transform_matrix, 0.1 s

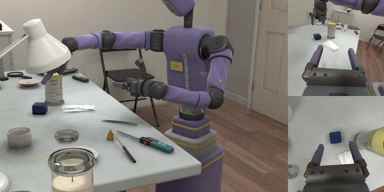R 541 -375 146, 35 -44 -82, -78 -63 0, 68. L 407 -69 163, 0 -100 0, -100 0 0, 68. Camera 1569 1003 575, -74 -61 -28, -64 77 2
right matrix: 0.519 -0.778 0.355 0.541 -0.639 -0.628 -0.444 -0.375 0.569 0.004 -0.823 0.146; gripper: 0.068
left matrix: 0.000 -1.000 0.002 0.407 -0.002 -0.002 -1.000 -0.069 1.000 0.000 -0.002 0.163; gripper: 0.068

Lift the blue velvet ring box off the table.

right matrix: 0.518 -0.778 0.356 0.540 -0.638 -0.629 -0.444 -0.376 0.569 0.003 -0.822 0.127
left matrix: 0.009 -1.000 0.002 0.407 0.001 -0.002 -1.000 -0.069 1.000 0.009 0.000 0.145
